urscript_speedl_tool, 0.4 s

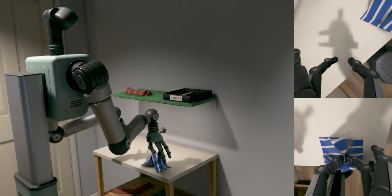R 13 626 1648, 5 99 9, 75 2 -66, 0, tips 0 -6 145, 23 78 145, 0 12 147, -23 77 145. L -149 609 1801, 28 93 25, -16 31 -94, 25, tips 0 22 145, 23 -102 129, 0 -20 146, -23 -101 131. Base. Camera 701, -1 18 98, 100 6 0

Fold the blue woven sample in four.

speedl(in_tool([0.037, 0.018, -0.067, -0.01, 0.07, -0.18]), a=5) # right
rq_move(255) # right
set_thumb([0.000, 0.000, 0.000]) # right
set_index([0.000, 0.000, 0.000]) # right
set_middle([0.000, 0.000, 0.000]) # right
set_ring([0.000, 0.000, 0.000]) # right
speedl(in_tool([0.000, 0.000, 0.000, 0.00, 0.00, 0.00]), a=5) # left
rq_move(206) # left
set_thumb([0.000, 0.000, 0.000]) # left
set_index([0.000, 0.000, 0.000]) # left
set_middle([0.000, 0.000, 0.000]) # left
set_ring([0.000, 0.000, 0.000]) # left
set_base([0.000, 0.000, 0.000])
